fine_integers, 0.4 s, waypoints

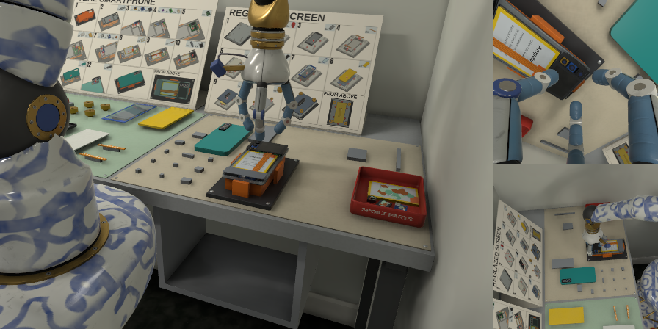R 468 -85 75, -2 -1 -100, 94 35 -2, 48, tips 0 -32 147, 27 16 147, -27 16 147. Base. Camera -152 -419 324, 78 46 -42, 52 -85 3
46785,-8482,7487,-17843,-25756,232,4787,0,-3238,14659,2736,1571,14661,-2748,1616,14657,0,0,0

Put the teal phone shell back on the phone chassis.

47707,-6158,6987,-14710,-27593,201,6034,0,-3773,14662,3334,1928,14663,-3287,1843,14661,5,-6,0
